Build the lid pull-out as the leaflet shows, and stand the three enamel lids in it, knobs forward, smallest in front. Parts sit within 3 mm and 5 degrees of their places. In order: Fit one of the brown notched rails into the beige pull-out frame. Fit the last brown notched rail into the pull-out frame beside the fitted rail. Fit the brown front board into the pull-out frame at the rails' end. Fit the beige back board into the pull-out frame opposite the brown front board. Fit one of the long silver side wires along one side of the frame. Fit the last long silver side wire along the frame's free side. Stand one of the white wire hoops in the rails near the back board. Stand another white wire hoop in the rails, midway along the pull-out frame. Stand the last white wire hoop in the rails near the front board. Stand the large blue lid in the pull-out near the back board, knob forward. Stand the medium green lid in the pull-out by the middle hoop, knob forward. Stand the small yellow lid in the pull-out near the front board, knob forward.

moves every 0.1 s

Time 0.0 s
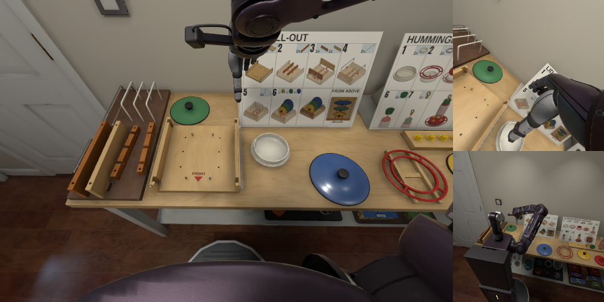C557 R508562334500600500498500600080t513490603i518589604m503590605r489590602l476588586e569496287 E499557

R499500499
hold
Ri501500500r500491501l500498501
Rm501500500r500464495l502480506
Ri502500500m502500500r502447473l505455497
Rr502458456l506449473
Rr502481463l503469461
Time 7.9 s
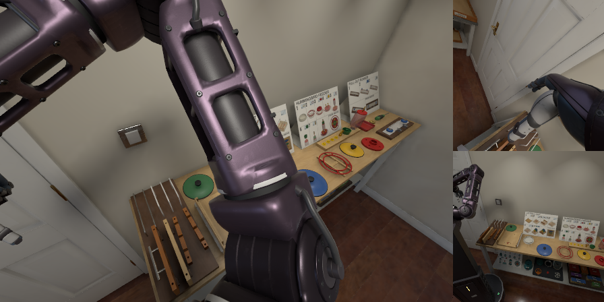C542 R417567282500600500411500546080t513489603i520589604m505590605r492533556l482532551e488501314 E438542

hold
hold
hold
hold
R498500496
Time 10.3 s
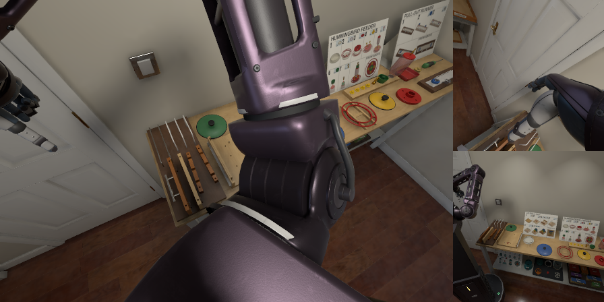C559 R423562294500600500417500555080t513489603i520589604m505590605r492533556l482532551e496495318 E444559

R499506494498495498500e496509508
R498509491496493497500e494514512
R498512489495491496500e493518514
R497515488494489495500e492522515
R498516487493487496500e492527518
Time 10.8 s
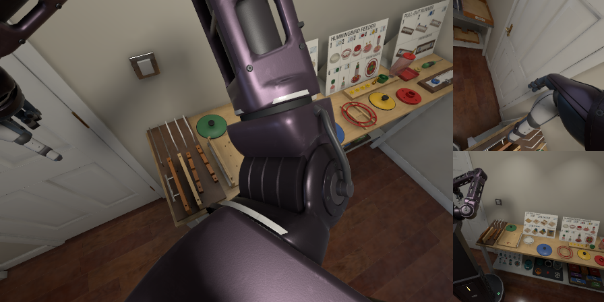C559 R422567290506600493410509543080t513489603i520589604m505590605r492533556l482532551e493503323 E444559

R498517486491485496500e493531520
R498518487490484497500e493536521
R498519488490483498500e495541522
R499519490489483499500e498545522
R500520493488483500500e501547520
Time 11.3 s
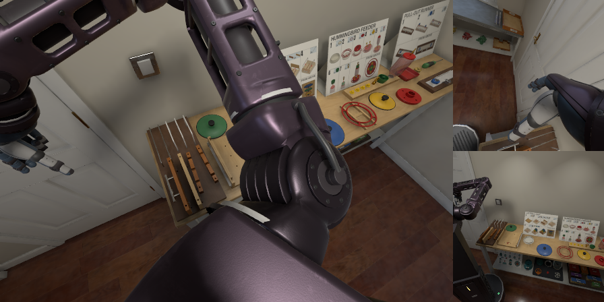C559 R422576284515597480403518513080t513489603i520589604m505590605r492533556l482532551e490522333 E444559

R500520496488483502500e505551519
R501521500488484504500e510554518
R503523505489486505500e514555515
R504525511490488506500
R506528516491489508500
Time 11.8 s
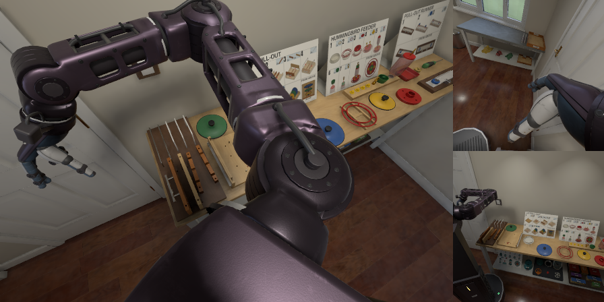C559 R423587285517592465402512484080t513489603i520589604m505590605r492533556l482532551e495547341 E444559

R508530520492491509500e530558506
R512534524494493509500e533563502
R516537529496495509500e538551499
R520538531499496509500e540539497
R524540532501498508500e542534494
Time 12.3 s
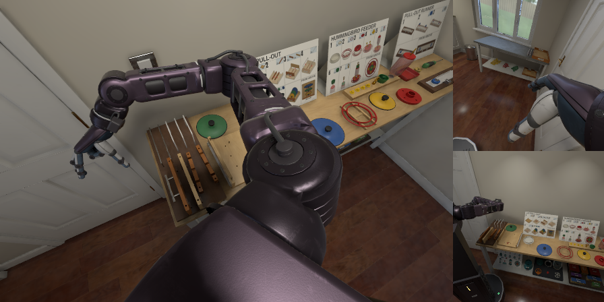C559 R429605299507590458404494472080t513489603i520589604m505590605r492533556l482532550e512572342 E444559

R528541532503498507500e542529492
R532541534505499506500e543522491
R536540534507499505500e542515491
R538538532509498504500e540509491
R540535531511497503500e538505491
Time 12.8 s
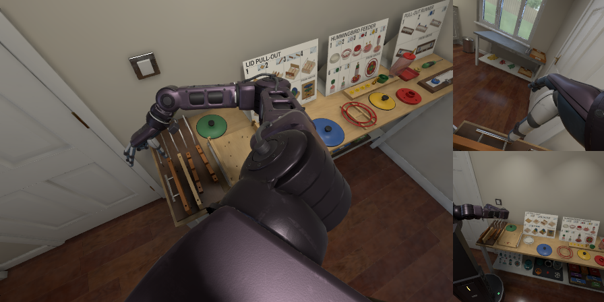C559 R445626317498594466406486468080t513489603i520589604m505590605r492533556l482532550e533583338 E444559

R540531528511497502500e534501492
R540527526511497501500e531498492
R539524524511496500500e528496493
R536520522511496499500e524494494
R533516520510495499500e520492495
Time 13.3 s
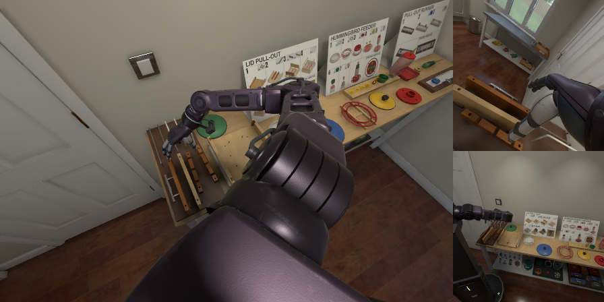C559 R465639332497599485409491460080t513489603i520589604m505590605r492533556l482532550e548581334 E444559

R529513517509495499500e517492496
R525510514508496498500e513493497
R520508511507496498500e510494498
R516505509506497499500e508494498
R512504506504498499500
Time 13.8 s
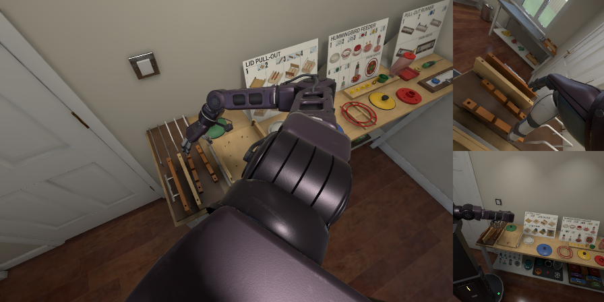C559 R477644340499600498412498453080t513489603i520589604m505590605r492533556l482532551e555578333 E444559

R508502503502498499500
R503501501501499499500
hold
hold
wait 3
R499499498
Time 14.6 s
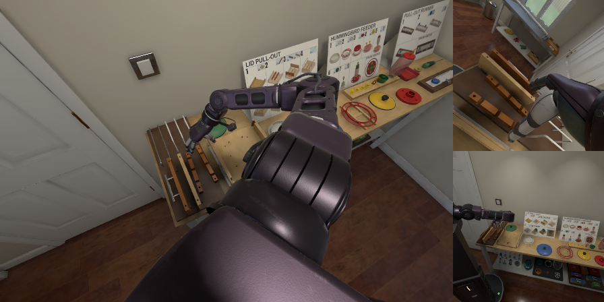C559 R480645341500600500413500452080t513489603i520589604m505590605r492533556l482532550e556577333 E444559

hold
hold
R499503499t500501500i500499500m500499500
R499521499t500512501i500485501m500488500
R500538499t500512501
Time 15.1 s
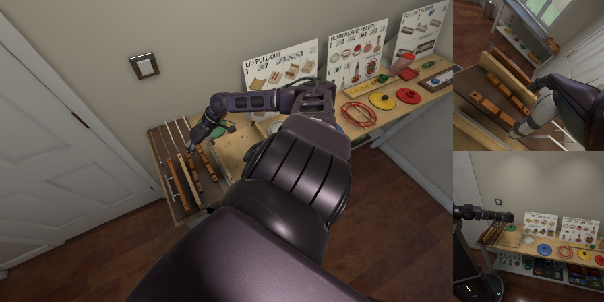C559 R479651341500600500413500452072t513496604i520579606m505583605r492533556l482532550e555580332 E444559

R500541498t500514501i500488500m500488500
R500530498t500513500i500489500m500488500
R500516499t500513500i500488500m500488500
R500506499t500512500i500488500m500488500
Rt500510500i500495500m500489500
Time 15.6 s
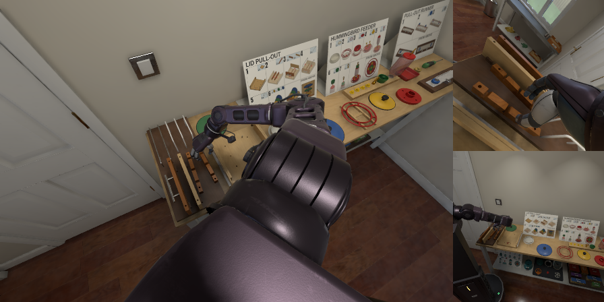C559 R480662341500600500413500451035t513515605i520561605m505564605r492533556l482532550e552589328 E444559

Rt500503500i500495500m500495500
Rt500503500m500496500
Rt500504499i500496499m500497499l500500499
Rt501516496i499492498m500492497r500501498l500500498
Rt500504499i500498499m500498499r500501500l500501500
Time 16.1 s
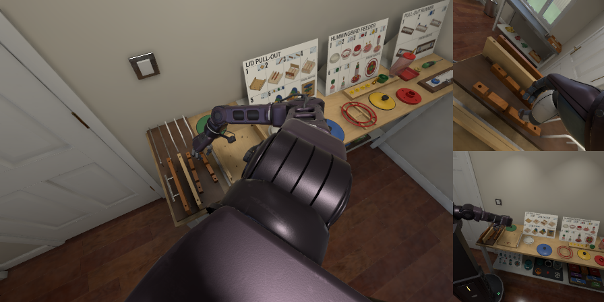C559 R480662341500600500413500452014t513527603i519554604m505555604r492534554l482533549e552589328 E444559

Rt500497501i500502501m500502501r500500501l500500501
Rr500500501l500500501
Ri500503501m500502501
R500508500
R500523500
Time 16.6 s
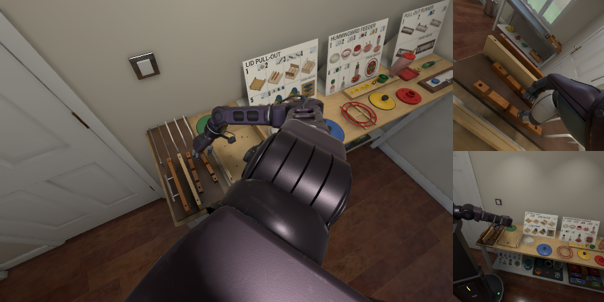C559 R480664341500600500413500452024t513521605i520558605m505558605r492534556l482533550e551590328 E444559

R500532500
R499531499
R499523499
R499516499
R500509499
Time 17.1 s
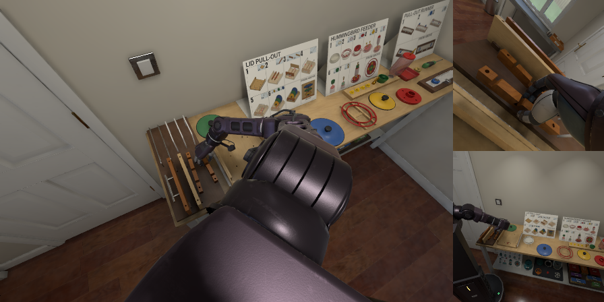C559 R480677341500600500413500451024t513521605i520558605m505558605r492534556l482533550e546599324 E444559

R500504499
hold
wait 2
Rt500506500i500495500m500495500
hold
Rt500506500i500494500m500495500
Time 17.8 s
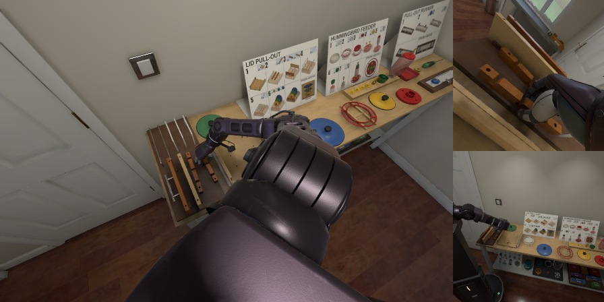C559 R480677341500600500413500452017t513525605i520555606m505555605r492534556l482533550e546599323 E444559

Rt500505500i500494500m500495500
Rt499500500i500496500m500495500
Rt500504499i500498499m500499499
Rt501510496i499496498m500498498r500500498l500500498
Rt502516494i499495497m500496497l501500498
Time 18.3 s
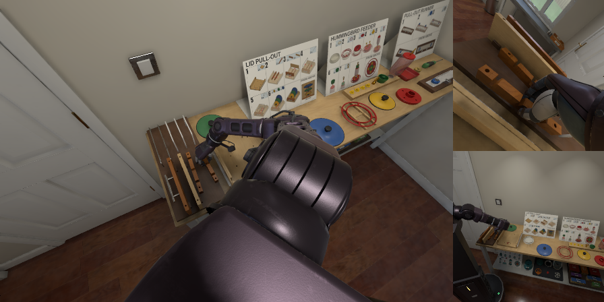C559 R480677341500600500413500452013t513527605i520552606m505552605r492534555l482533550e546599323 E444559

Rt501514495i499494498m500494497r500500497l501500498
Ri499493498l501500498
Ri499492498r500500498
Rr500500498l500500498
hold
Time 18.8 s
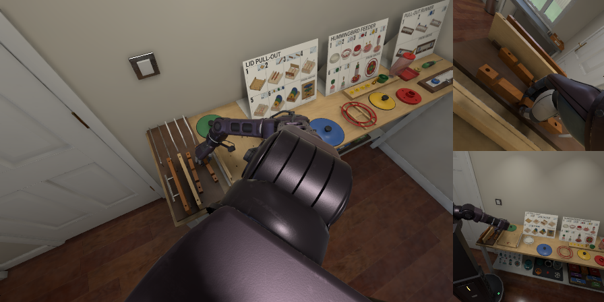C559 R480677341500600500413500452011t513528604i520552605m506552605r492534551l482533546e546599323 E444559

R499495499r500500498l500500498
R499476500
R502456501r500500498l500501498
R515453505
R529463509500501501500
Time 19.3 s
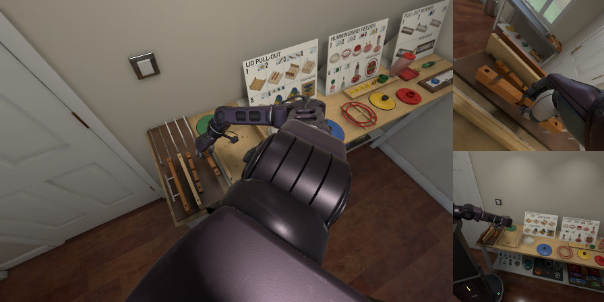C559 R484662343500600500412500452011t513528604i520552605m506552605r492534549l482534544e553590327 E444559

R542481515r500501499l500501499
R550495518499501500500
R553503520e518482497
R554504520500501499500e515485497
R554503520500502499500t502512497r500501499e513490495
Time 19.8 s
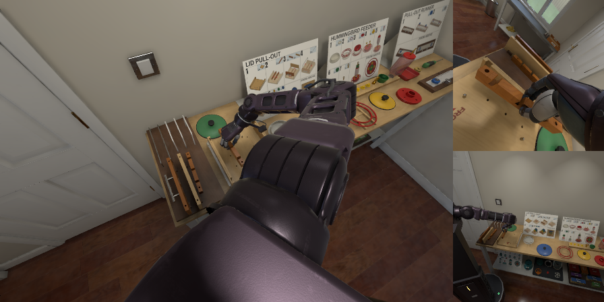C559 R509660353500600500411500454011t513528604i520552605m506552605r492535548l482535543e564577327 E444559

R554504520e510497493
R550511518e503510493
R542519516
R525525509500501499500
R509527502
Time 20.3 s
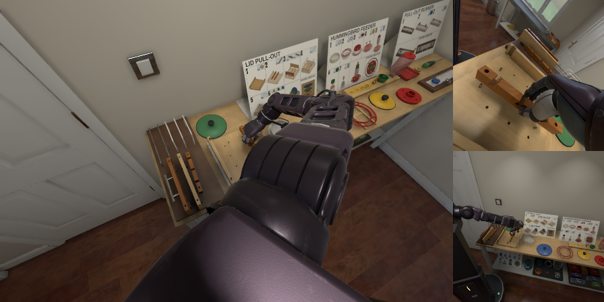C559 R530668361499600499410499455011t513528605i520552605m506552605r492535547l482535543e564583324 E444559

R499518499
hold
hold
hold
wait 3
R499501498
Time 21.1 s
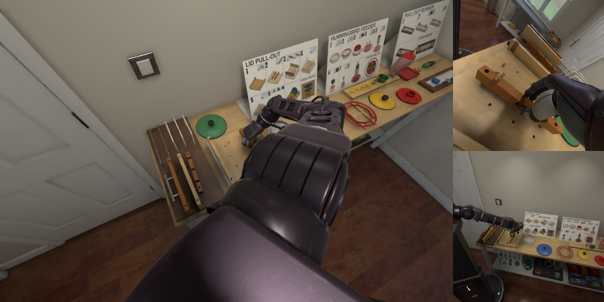C559 R530671361500600500411500455011t513528605i520552605m506552605r492535547l482535543e561587323 E444559

R498503499499501499500
R498504499498502498500
R498504499t502513495m499494498r499501500l500501500
R499505499
R499505499
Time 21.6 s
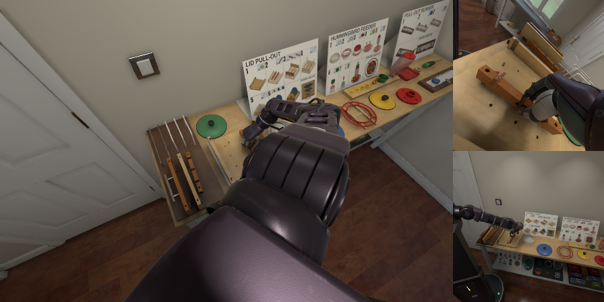C559 R529674360502600498410501457011t513528604i520552605m505552605r491536547l482535543e559589323 E444559

R499505499
R500505499
R500505499
R499505499
R499504499
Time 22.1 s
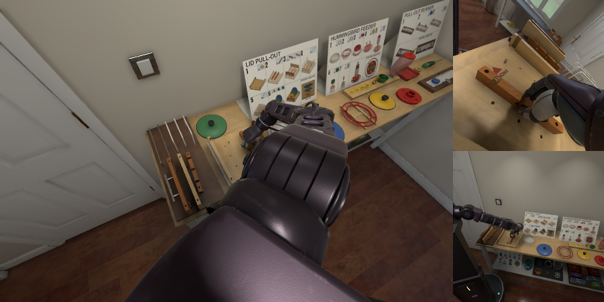C559 R529677361502600498410501457011t513528604i520552605m505552605r491536547l482536543e557592323 E444559

hold
hold
R499500499t502511497i499494498m500495498
Rt501505499i500497499m500498499
Rt500499500i500501500m500501500
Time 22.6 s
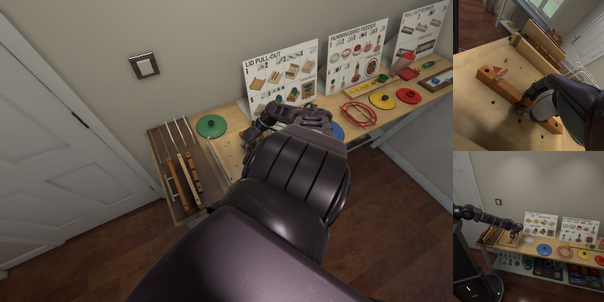C559 R529677361502600498410501457012t513527604i520552605m505552605r491536547l482536543e556593323 E444559

Rt500498500i500503500m500503500
Rt500496500i500505500m500505500
R499500499t500494500i500507500m500506500r500498502l500498502
Ri500505500m500504500r500499503l500499502
Ri500502500r500499506l501498504
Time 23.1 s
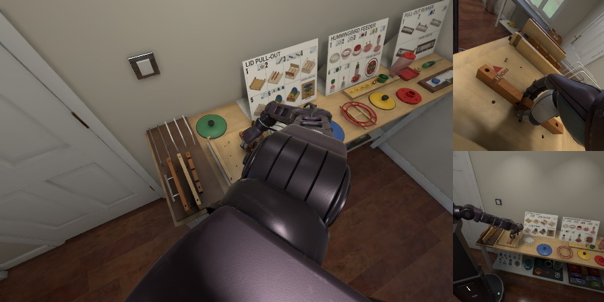C559 R529678361502600498410501457025t513521604i520559605m505559605r491535549l481534544e556593323 E444559

Rr500499505l501499502
Rr500500503l500500501
Rr500500502l500500501
hold
Rl500500501
Rr500500501l500500501
R499491499l500500501
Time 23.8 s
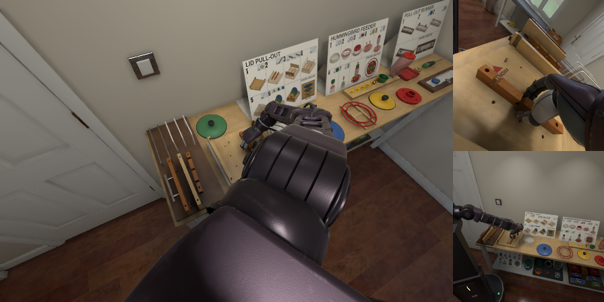C559 R529678361502600498410501457026t513520604i520559605m505559605r491534555l481533548e556593323 E444559

R499469499l501500501
R491456495500500502500l501500501
R474463487498500506500e520470504
R458480481496501510500l500500501e505491501
R450493479495502512500e497509497
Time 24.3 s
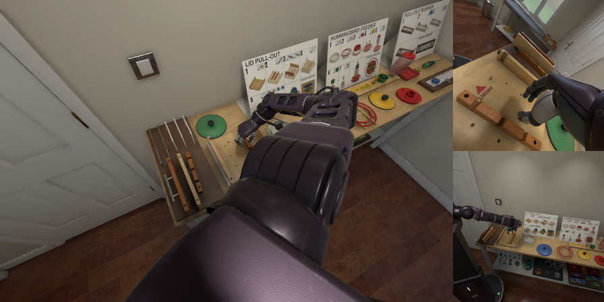C559 R520663357495600496410494458026t513520604i520559605m505559605r491534555l482533549e565581325 E444559

R447500478495502513500
R447503477495501513500
R448503477495501512500
R447503477495501512500
R447503478496502512500
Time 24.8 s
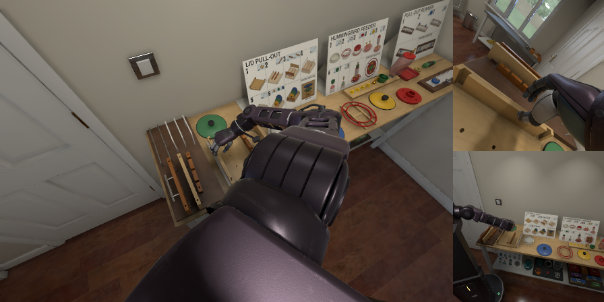C559 R493664345474596487412471461026t513520604i520559605m505559605r491534555l482533550e559593321 E444559

R447503478496502513500e478527491
R452503479496501512500
R461503484497501509500
R474502489498501506500
R488500494
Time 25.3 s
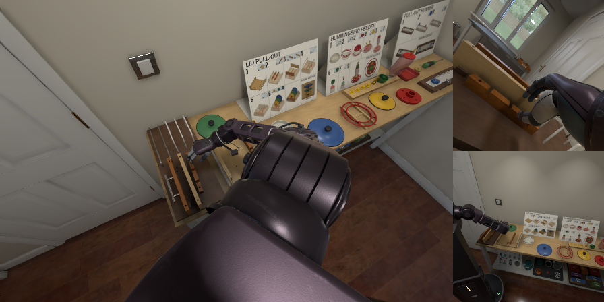C559 R471666336457589482418454466026t513520604i520559605m505559605r491534555l482533550e550604316 E444559

R496499497
hold
hold
hold
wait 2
R497510499
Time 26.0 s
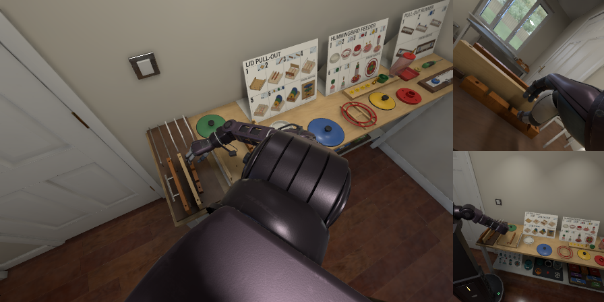C559 R470665336457588482419453466026t513520604i520559605m505559605r491534555l482533550e549605316 E444559

R495520498
R494522497
R495517498500500500500
R498511498
R499506499
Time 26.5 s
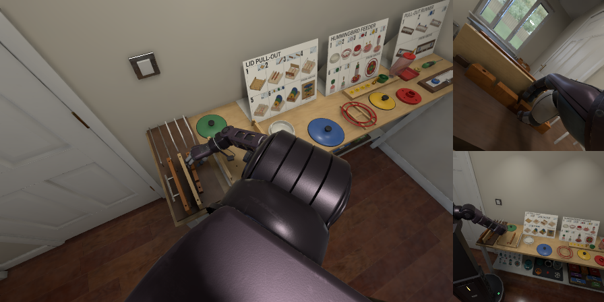C559 R468674335456588482419453466026t513520604i520559605m505559605r491534555l482533550e542610314 E444559

hold
hold
R500500500
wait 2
R499500499
R499501499
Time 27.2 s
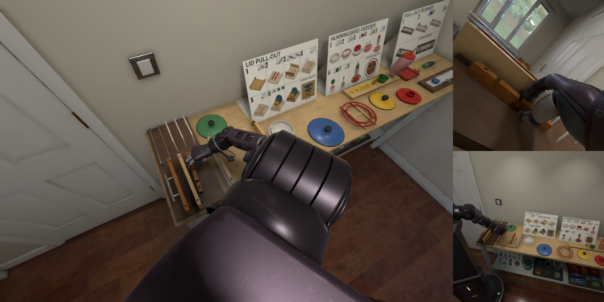C559 R468675335457588482419453466026t513520604i520559605m505559605r491534555l482533550e541610314 E444559

hold
R500502499
R501502499
R503502500500500499500
R505501501501500498500m500499501
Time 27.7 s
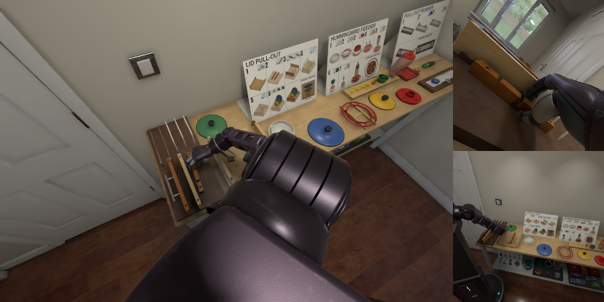C559 R469676335457589482418453466027t513520604i520559605m505559605r491534555l482533550e541610313 E444559

R505500502501500497500m500499500
R504499501
hold
hold
hold
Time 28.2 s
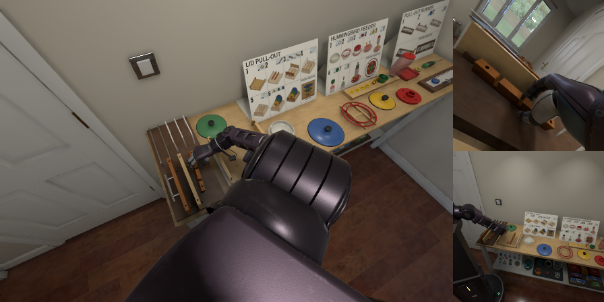C559 R471676336459590483417456465026t513520604i520559605m505559605r491534555l482533550e542609314 E444559

R499494497501500498500
R499489494502500497500
R501488488502500496500
R503491484502500496500
R503494484
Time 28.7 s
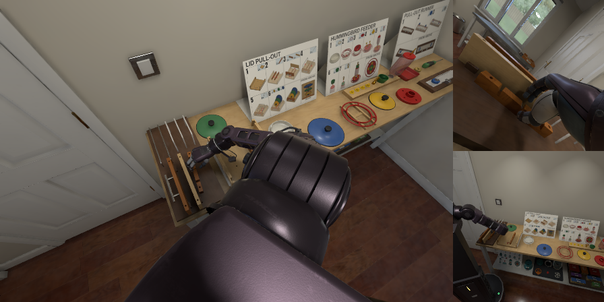C559 R471672331464592485415462464026t513520604i520559605m505559605r491534555l482533550e549606315 E444559

R502497488501500498500
R501498494
R500499497
hold
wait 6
R499500500
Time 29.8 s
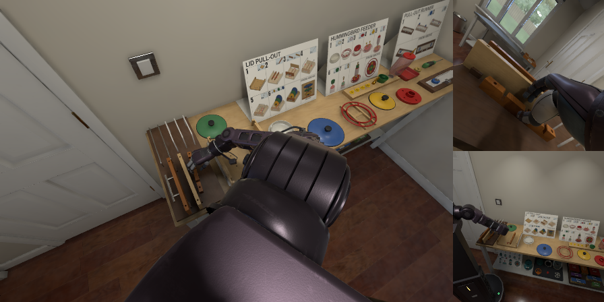C559 R472671329465593486414463464026t513520604i520559605m505559605r491534555l482533550e552605314 E444559

hold
R500500500
hold
hold
hold
R498505498499502502500
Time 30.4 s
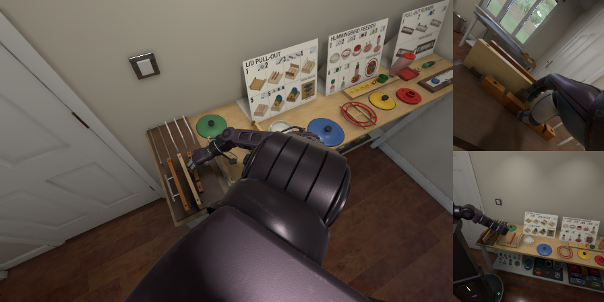C559 R472671329465593486414463464026t513520604i520559605m505559605r491534555l482533550e552605314 E444559

R496510497499503503500
R496514497
R498513499501501498500
R501510500503501492500
R503504501505500487500
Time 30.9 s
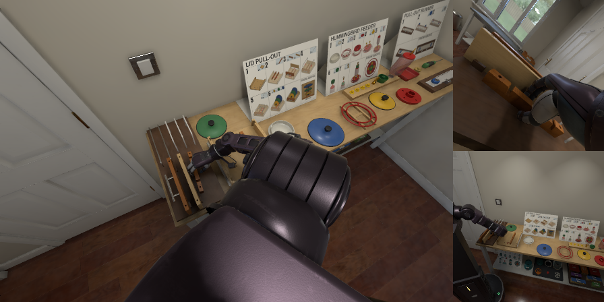C559 R472677329467593487413464467025t513521604i520559605m505559605r491534555l482533550e549608312 E444559

R504501501506500484500
R504500501506500482500e500476526
R504499501507500482500
R504498501507500483500
R501498500504500489500
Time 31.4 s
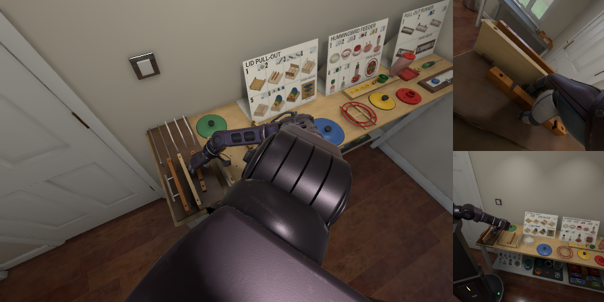C559 R475678330496600499407496464026t513520604i520559605m505559605r491534555l482533550e549597323 E444559

R498499499
R497499498500500499500
hold
hold
hold
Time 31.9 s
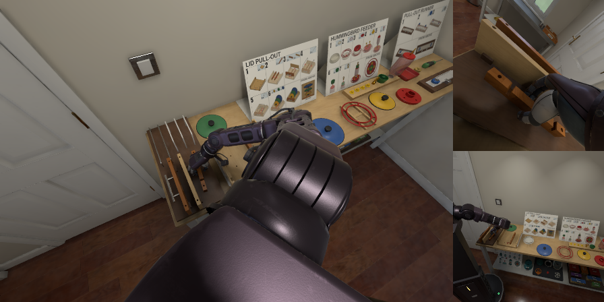C559 R474677330500600500407500464026t513520604i520559605m505559605r491534555l482533550e548597325 E444559

Rt500504500i500494500m500496500
hold
Rt500504500i500494500m500496500
Rt500504500i500494500m500495500
Rt500504500i500494500
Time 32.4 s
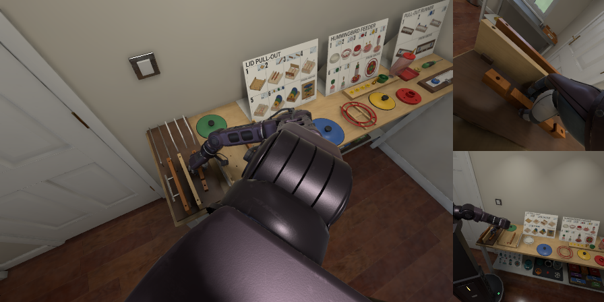C559 R474677330500600500407500464014t513525605i521552606m505552605r491534555l482533550e548597325 E444559

Rt500504500m500495500
Rt500499500i499499499m500495500
Rt500504499i499496499m500499500
Rt501510497i499494498m500498498r500500498l501500499
Rt501516495i499492498m499496497l501500498
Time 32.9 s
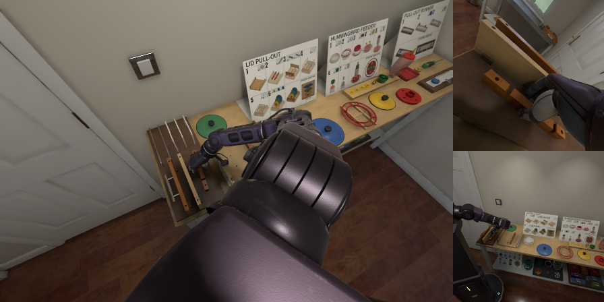C559 R474677330500600500407500464012t513525605i520550606m506550605r491534554l482533549e548597325 E444559

Rt501516495r500500497
Ri498492497l500500498
Rm500495498r500500498l500500498
Rr500500498
Rt502514496r500500498l500500498
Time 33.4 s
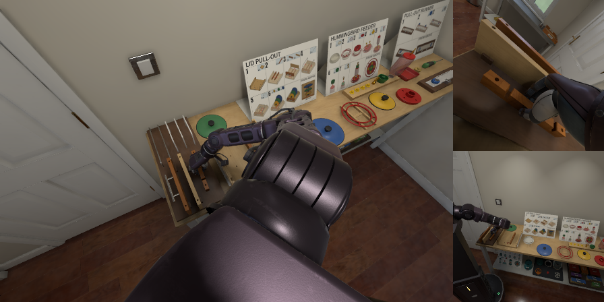C559 R474677330500600500407500464011t512526604i520549606m505550605r491534551l482533546e548597325 E444559

R499496499
R499476499r500500498l500501498
R500455500500501500500
R505451502500507499500r500501498l500501498
R509463503499514498500
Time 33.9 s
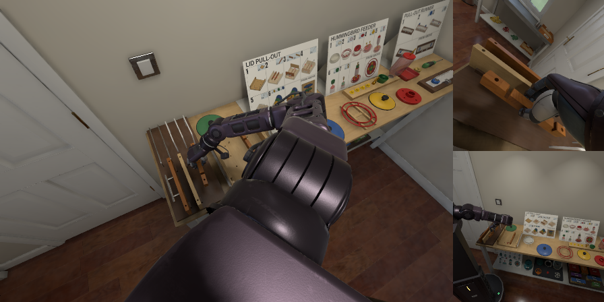C559 R476662331501600500405501470011t512526604i520549606m505551605r492534548l482534543e552587329 E444559

R510476504499521497500
R509486505498526496500
R510492506498530496500r500501499l500501500
R511494506498531496500
R512494506499531496500
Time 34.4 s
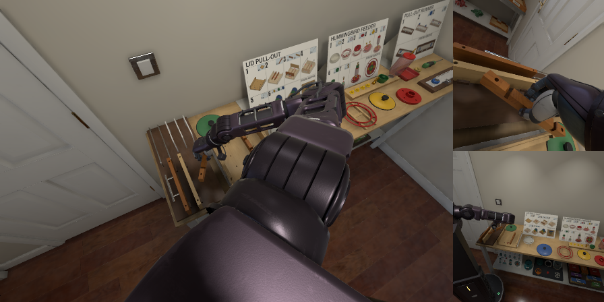C559 R482656334506600496402507517011t512526604i520549606m505551605r492536547l481535543e560579329 E444559

R512494507499530496500
R512494507498531496500
R512495507498531495500
R512495507499530495500
R513496507499530495500
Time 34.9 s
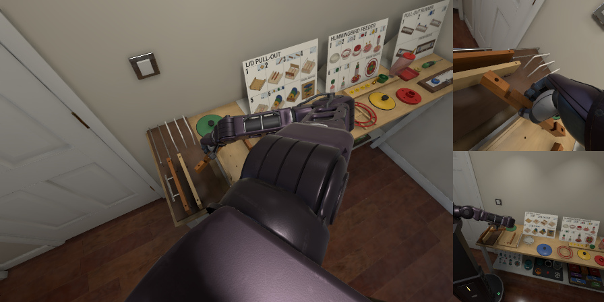C559 R488653338509599489425515565011t512526604i520549606m505551605r492536547l481536543e565583323 E444559

R513496507499530496500
R513498507499530496500
R512499507499530496500
R512501507500530496500e496514493
R513502506502531497500e495505501
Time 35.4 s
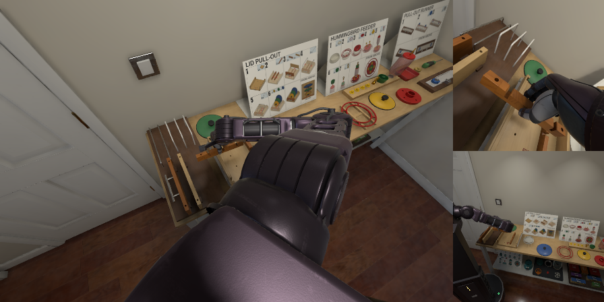C559 R495652342508598483470519594011t512526604i520549606m505551605r492536547l481536543e565590318 E444559

R512503506504530498500e494496509
R510504505504526498500e491484520
R508504504503523499500e484470532
R508504504503521499500e479462537
R508504505503519499500e476466532
